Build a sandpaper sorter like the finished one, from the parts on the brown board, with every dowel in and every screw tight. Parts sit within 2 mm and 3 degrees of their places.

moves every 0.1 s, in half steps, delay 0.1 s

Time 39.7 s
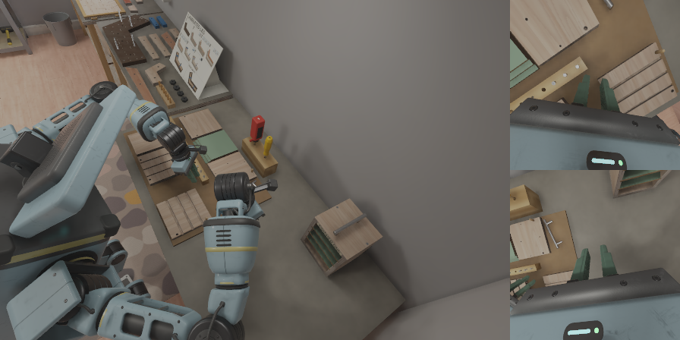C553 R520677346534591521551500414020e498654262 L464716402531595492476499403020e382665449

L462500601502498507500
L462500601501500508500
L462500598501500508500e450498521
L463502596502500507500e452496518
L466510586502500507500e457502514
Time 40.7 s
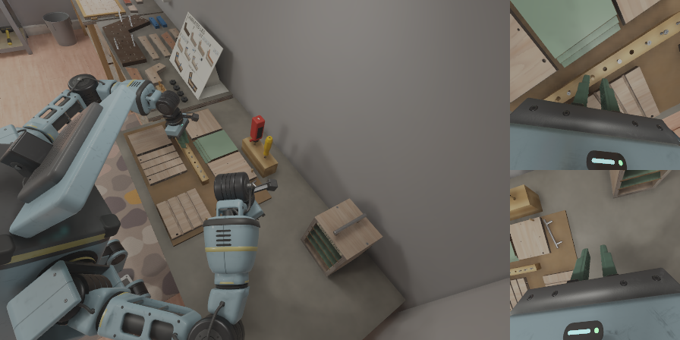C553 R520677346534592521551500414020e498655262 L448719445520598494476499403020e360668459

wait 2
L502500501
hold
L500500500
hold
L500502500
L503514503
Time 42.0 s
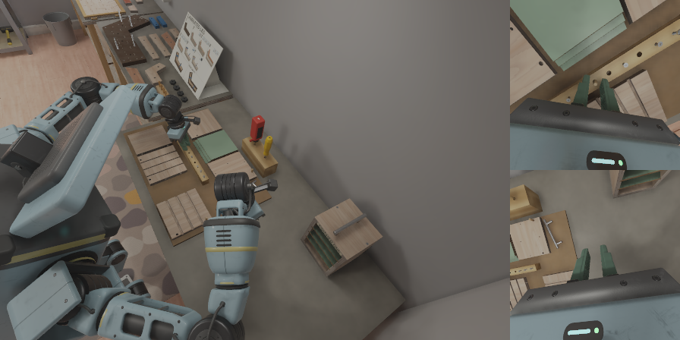C553 R521678346534592521551500414020e498655262 L449724446520598495477500403020e361670459

hold
L500500500500500500480
hold
hold
hold
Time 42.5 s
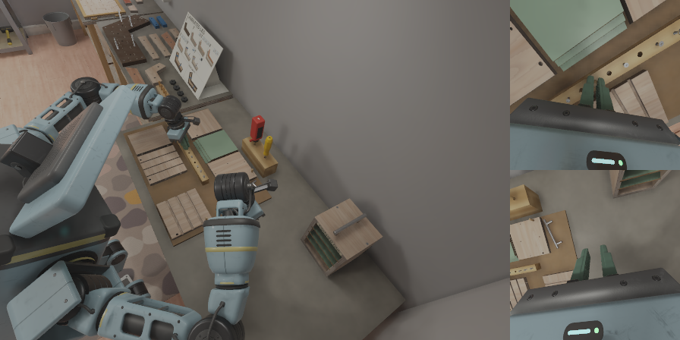C553 R520678346534592521551500414020e498655262 L449724446521598495477500403007e361670459

L500496500
L500480500
L504460495
L526452475e530470488
L552456452
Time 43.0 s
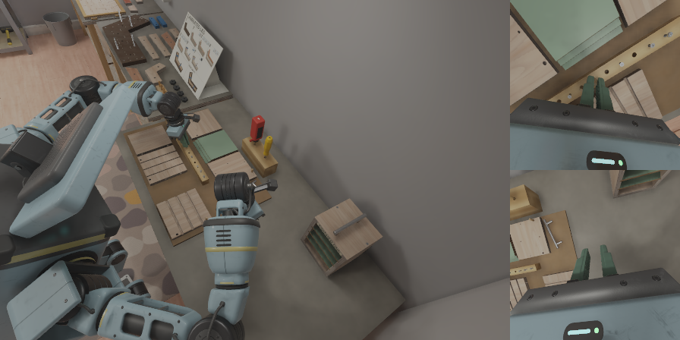C553 R520677346534592521551500414020e498654262 L451717444521598495477500403006e363667458

L566468438
L571480431
L572488430e574488460
L573494428e577490452
L572500430e576500448
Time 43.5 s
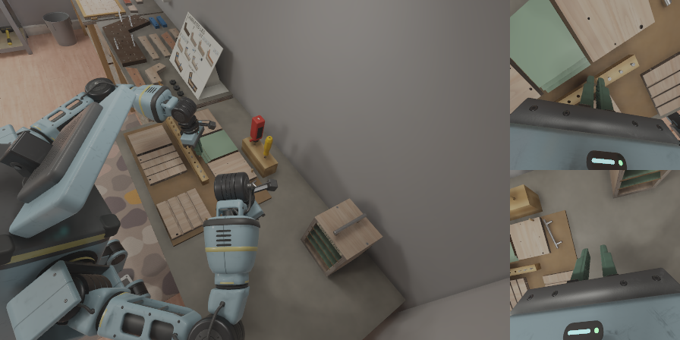C553 R520678346534592521551500414020e498655262 L468712428520598495477500403006e380663450

L572504430e572500443
L571520431e572506437
L568528434
L557540443
L545544457
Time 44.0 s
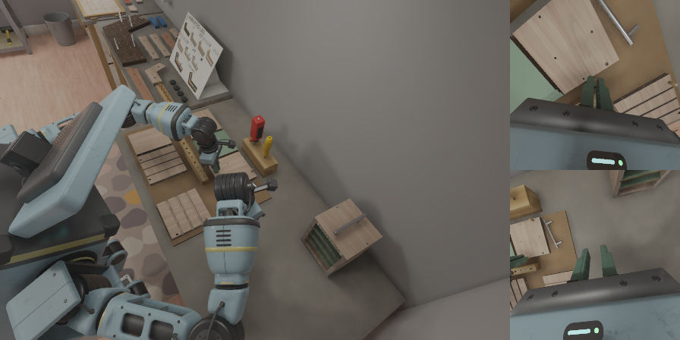C553 R521678346534592521551500414020e498654262 L487717409520598495477500403006e400665434

L529534474
L514518486
hold
hold
hold
hold
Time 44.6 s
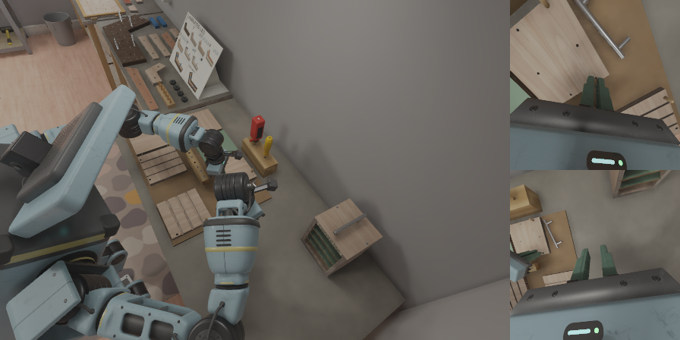C553 R520678346534592521551500414020e498654262 L492723403521598495477500403006e406669426

L500500500
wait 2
L498506496
L498510493
L498512496
L500510500
L500510500
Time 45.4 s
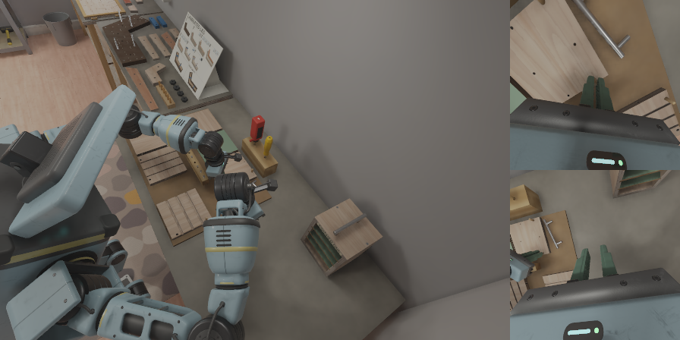C553 R521678346534592521551500414020e498654262 L492725402521598495477500403006e406670426

L500508500
hold
hold
L500510500
L500516500
L500518500
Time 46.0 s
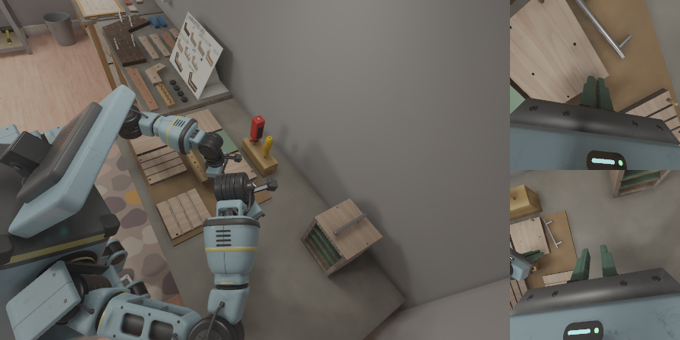C553 R520677346534592521551500414020e498654262 L492726403521598495477500403006e406671426

L500520500
L500524500
L500528500
L500530500
L500532500
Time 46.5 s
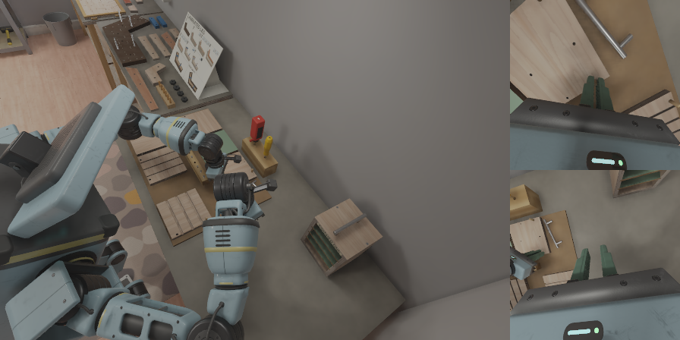C553 R520677346535591521551500414020e498654262 L492727403522598495477500403007e406672426

L500532500
hold
hold
hold
L498512499e501496498
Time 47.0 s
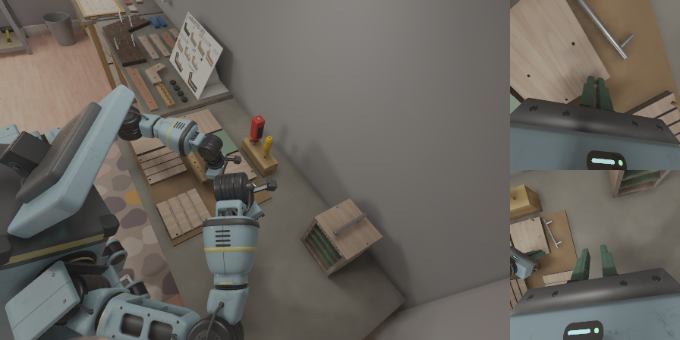C553 R520677346535591521551500414020e498654262 L492728403522597495477500403006e406673426

L498504499500500503514
L498500499
hold
hold
L500496500
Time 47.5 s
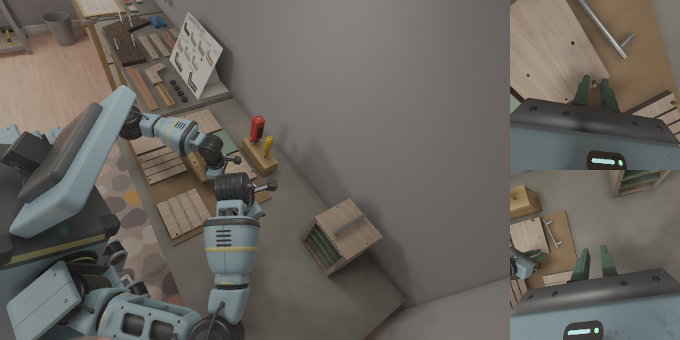C553 R520677346534592521551500414020e498655262 L492728402521598495477500403020e406672426

L500482500
L496468505
L475466528498506496500
L450472552497512495500
L436476566495514493500e427490580
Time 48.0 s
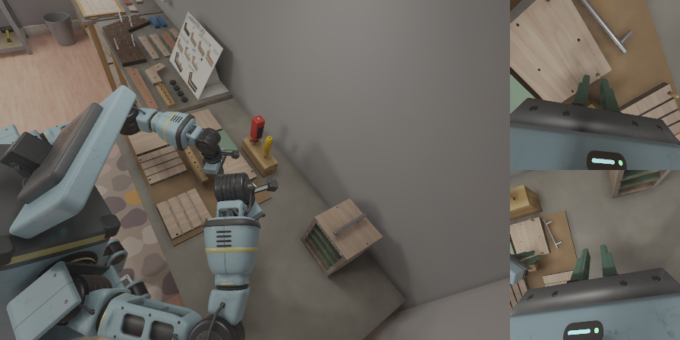C553 R521678345534592521551501414020e498655262 L488722406522597494474500403020e403669429

L436478566495516493500
L437478565496516492500
L437482562496516492500
L434488565497516495500
L436490566497514495500e421504544
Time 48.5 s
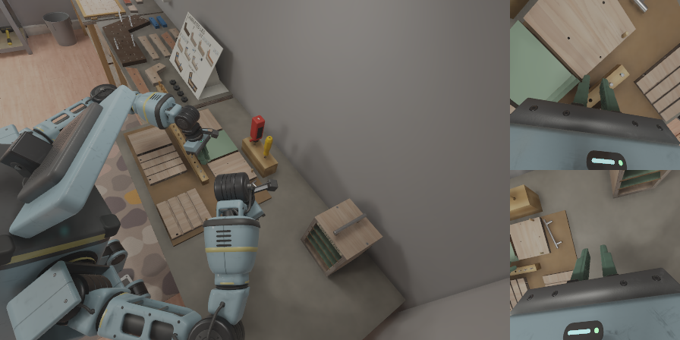C553 R521678346534592521551500414020e498655262 L471716424528595487460499408020e382669449

L436494566495514493500e423504538
L436496566495516493500e422508532
L434500565498516493500e423512528
L436504564498514493500e426514522
L445510556497512495500e436514515
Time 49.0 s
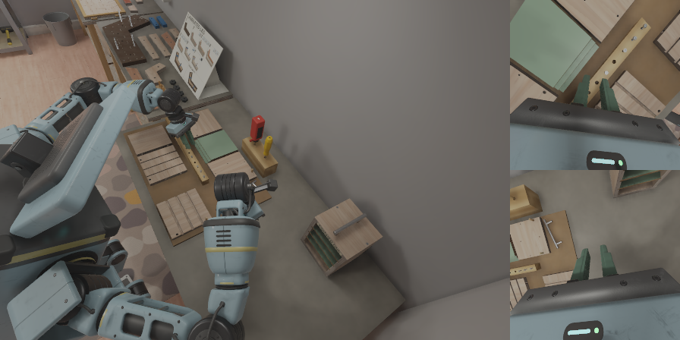C553 R520678346534592521551500414020e498655262 L453715443532593480447500415020e361671459

L455516546497510495500
L472518529498508499500
L487506516498504499500
L496502505
hold
